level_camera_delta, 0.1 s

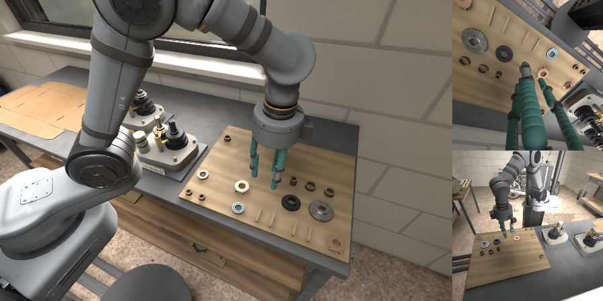R 89 454 365, -2 100 0, -66 -2 -75, 53. Base. Camera 557, -3 70 71, 100 4 0

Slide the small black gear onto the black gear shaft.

R543517480500500498500 B500500500
